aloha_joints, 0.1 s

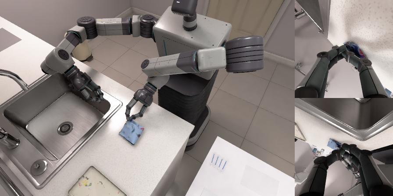R joints 111 54 -87 84 -51 81 -3, 615 -167 105, -7 64 -76, -86 -43 -28, 0, tips 0 -5 145, 12 3 146, -12 3 146. L joints 149 11 -119 119 -126 68 -102, 586 -16 45, 87 -9 -48, -31 66 -68, 0, tips 0 3 146, 12 -2 147, -12 -6 147. Torso joints 139. Camera 870 324 760, -47 -38 -80, -59 81 -4
[2.601, 0.187, -2.082, 2.082, -2.197, 1.190, -1.782, 0.00, 0.000, 0.003, 0.146, 0.012, -0.002, 0.147, -0.012, -0.006, 0.147, 1.939, 0.950, -1.522, 1.471, -0.889, 1.407, -0.049, 0.00, 0.000, -0.005, 0.145, 0.012, 0.003, 0.146, -0.012, 0.003, 0.146, 0.139]

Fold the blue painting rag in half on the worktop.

[2.604, 0.182, -2.097, 2.121, -2.290, 1.208, -1.728, 0.00, 0.000, -0.008, 0.139, 0.012, 0.007, 0.142, -0.012, 0.004, 0.143, 1.939, 0.950, -1.522, 1.471, -0.889, 1.407, -0.049, 0.00, 0.000, -0.004, 0.144, 0.012, 0.001, 0.146, -0.012, 0.001, 0.145, 0.139]
